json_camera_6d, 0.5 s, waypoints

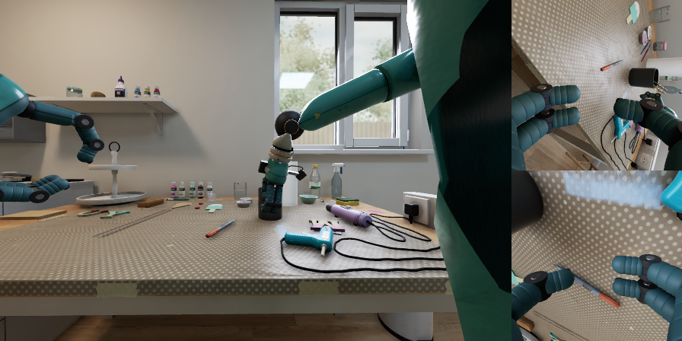R 27 102 496, -24 90 36, 10 39 -91, 33, tips 0 -29 130, 12 21 131, -12 22 131. L -258 4 247, 21 59 78, 40 -78 48, 29, tips 0 24 130, 12 -22 131, -12 -22 131. Camera 193, 0 -100 -1
{"right": {"position": [0.027, 0.102, 0.496], "rotation": [0.966, 0.181, 0.182, 0.098, 0.395, -0.913], "gripper": 0.033, "thumb": [0.000, -0.029, 0.130], "index": [0.012, 0.021, 0.131], "middle": [-0.012, 0.022, 0.131]}, "left": {"position": [-0.258, 0.004, 0.247], "rotation": [-0.891, -0.206, 0.403, 0.399, -0.779, 0.483], "gripper": 0.029, "thumb": [0.000, 0.024, 0.130], "index": [0.012, -0.022, 0.131], "middle": [-0.012, -0.022, 0.131]}}

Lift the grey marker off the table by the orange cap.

{"right": {"position": [-0.043, 0.109, 0.477], "rotation": [0.733, -0.103, 0.672, 0.605, 0.549, -0.577], "gripper": 0.023, "thumb": [0.000, -0.022, 0.128], "index": [0.012, 0.019, 0.130], "middle": [-0.012, 0.019, 0.130]}, "left": {"position": [-0.259, 0.004, 0.247], "rotation": [-0.891, -0.209, 0.404, 0.401, -0.780, 0.481], "gripper": 0.028, "thumb": [0.000, 0.023, 0.130], "index": [0.012, -0.023, 0.130], "middle": [-0.012, -0.023, 0.130]}}
